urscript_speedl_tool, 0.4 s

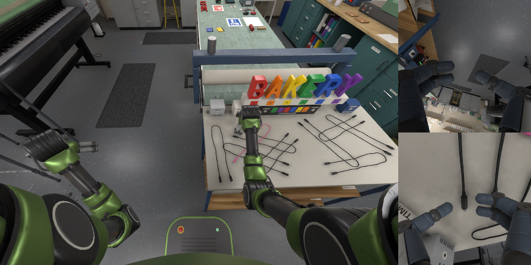R 236 731 538, -8 100 4, -34 1 -94, 35, tips 0 -27 130, 12 25 130, -12 25 130. L -482 586 319, 11 87 48, -98 19 -11, 31, tips 0 25 130, 12 -24 131, -12 -24 131. Base. Head 0 55. Camera 750, 0 82 57, 100 0 0

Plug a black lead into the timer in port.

speedl(in_tool([-0.001, -0.001, -0.014, 0.00, 0.00, 0.00]), a=5) # right
rq_move(190) # right
set_thumb([0.000, 0.003, 0.000]) # right
set_index([0.000, -0.002, 0.000]) # right
set_middle([0.000, -0.002, 0.000]) # right
speedl(in_tool([0.000, 0.000, 0.000, 0.00, 0.00, 0.00]), a=5) # left
rq_move(191) # left
set_thumb([0.000, 0.000, 0.000]) # left
set_index([0.000, 0.000, 0.000]) # left
set_middle([0.000, 0.000, 0.000]) # left
set_base([0.000, 0.000, 0.000])
set_head([0.00, 0.00])
